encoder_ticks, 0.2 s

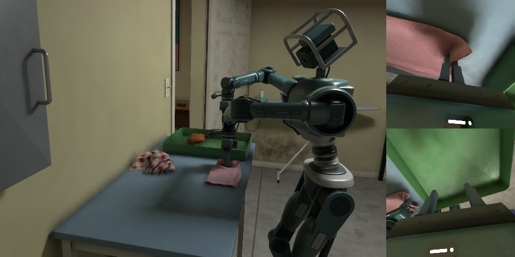R joints 123 68 -122 116 -80 83 -117, 396 -315 160, 0 1 -100, -33 -94 -1, 65. L joints 90 0 -109 88 -91 78 -101, 396 -50 25, 2 12 -99, -16 -98 -12, 6. Torso joints 460. Base. Camera 459 1408 561, 6 -97 -25, -100 -7 2
3446,2818,655,3365,1143,2995,718,65,3073,2045,807,3046,1015,2930,898,6,460,0,0,2048

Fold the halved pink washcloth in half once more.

3446,2819,655,3365,1143,2995,717,65,3104,2103,837,3100,1037,2934,886,5,460,0,0,2048
